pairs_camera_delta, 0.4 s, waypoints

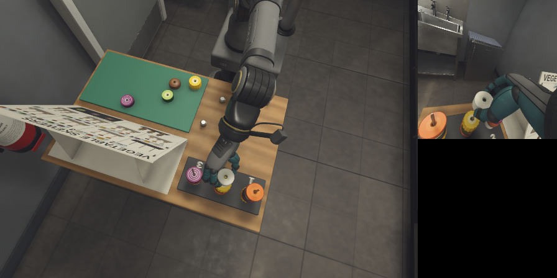R 38 87 496, 21 62 76, -82 53 -21, 33, tips 13 15 104, 18 61 105, 3 61 105. Base. Camera 690, 1 -34 -94

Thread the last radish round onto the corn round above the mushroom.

position x=+2 y=+8 z=+22 rotation rx=+0.1 ry=+0.5 rz=+0.7 grip=-15 thumb thumb_x=+0 thumb_y=+13 thumb_z=-2 index index_x=-1 index_y=-9 index_z=-2 middle middle_x=+1 middle_y=-4 middle_z=-1 | base forward=+0 left=+0 turn_left=+0.0
